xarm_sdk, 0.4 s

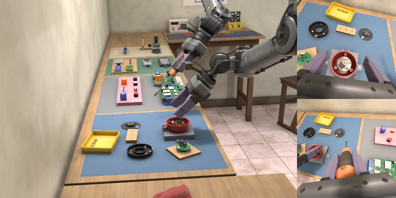R 313 -182 187, 67 23 -71, 32 -95 0, 33. L 346 22 97, 71 -1 -71, -2 -100 0, 92. Base. Camera 506 1176 544, -5 -94 -33, -100 7 -4
right.set_servo_cartesian([313.1, -181.6, 187.4, -180.0, -44.7, 18.8])
right.set_gripper_position(296)
left.set_servo_cartesian([345.9, 22.3, 96.8, -179.8, -45.0, -1.4])
left.set_gripper_position(829)
base.move(0.0, 0.0, 0.0)

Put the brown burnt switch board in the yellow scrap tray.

right.set_servo_cartesian([313.4, -181.3, 187.6, -180.0, -44.8, 18.8])
right.set_gripper_position(178)
left.set_servo_cartesian([346.7, 22.7, 92.3, -179.8, -45.0, -1.4])
left.set_gripper_position(467)
